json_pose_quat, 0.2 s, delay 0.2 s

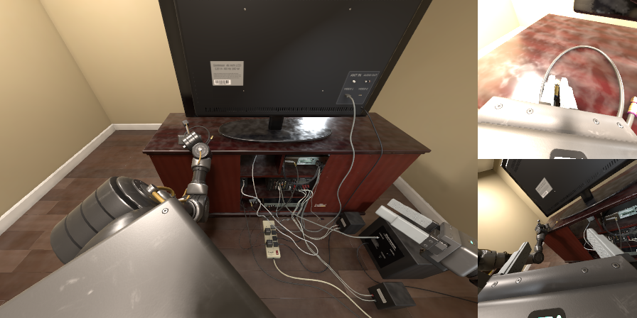R 493 -47 836, 25 97 -7, 87 -25 -43, 110. L 445 799 649, 29 84 -46, 88 -42 -20, 11. Head 45 41. Camera 110 59 1160, 53 53 -66, 70 -71 0
{"right": {"position": [0.493, -0.047, 0.836], "rotation": [0.528, -0.663, -0.309, -0.431], "gripper": 0.110}, "left": {"position": [0.445, 0.799, 0.649], "rotation": [0.348, -0.749, -0.410, -0.387], "gripper": 0.011}, "head": [0.780, 0.722]}

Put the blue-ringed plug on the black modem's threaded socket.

{"right": {"position": [0.493, -0.048, 0.836]}, "left": {"position": [0.447, 0.798, 0.652], "rotation": [0.439, -0.769, -0.340, -0.316], "gripper": 0.000}, "head": [0.782, 0.721]}
